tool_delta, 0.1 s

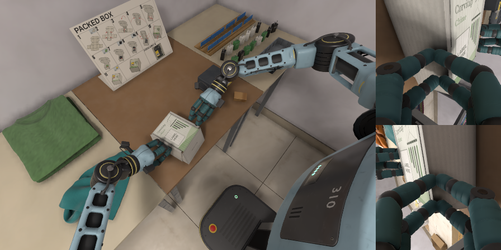R 16 564 353, -58 56 -59, 39 83 40, 0, tips 18 -9 131, 19 4 131, -19 4 131, -19 -8 131. L -98 570 236, 57 58 59, 40 -82 41, 0, tips 19 1 128, 19 -10 132, -19 -5 130, -19 8 130. Base. Camera 654, -2 86 51, 100 2 0

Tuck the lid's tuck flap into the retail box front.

R500497518498501500500t500502499i500495497m500496498r500509498 L501507513500499500500t500498498i500516492m500512494r500488495 B500500500
